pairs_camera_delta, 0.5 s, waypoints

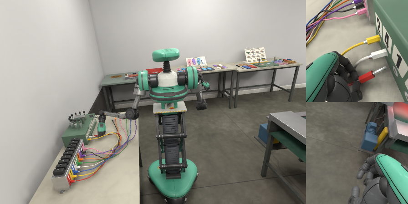R 558 -127 1980, -1 74 68, 100 6 -6, 7, tips 18 31 106, 18 63 108, 6 43 74, -10 40 66, -22 39 60. L -510 326 1709, -24 88 42, -26 -47 84, 0, tips 15 -39 107, 19 -54 108, 7 -45 63, -10 -43 56, -22 -42 51. Base. Camera 1766, -9 -91 -40

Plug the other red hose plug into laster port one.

R: position x=+1 y=+1 z=+0 rotation rx=+0.1 ry=+0.1 rz=+0.2 grip=+1 thumb thumb_x=+0 thumb_y=+0 thumb_z=+1 index index_x=+0 index_y=+0 index_z=+0 middle middle_x=+0 middle_y=+0 middle_z=+0 ring ring_x=+0 ring_y=+0 ring_z=-1 little little_x=+0 little_y=+1 little_z=-1 | L: position x=-2 y=+4 z=+1 rotation rx=+0.0 ry=+0.1 rz=+0.2 grip=+1 thumb thumb_x=+8 thumb_y=-29 thumb_z=-24 index index_x=+7 index_y=+26 index_z=-23 middle middle_x=+0 middle_y=+0 middle_z=+0 ring ring_x=+0 ring_y=+0 ring_z=+0 little little_x=+1 little_y=+0 little_z=+1 | base forward=+0 left=+0 turn_left=+0.0
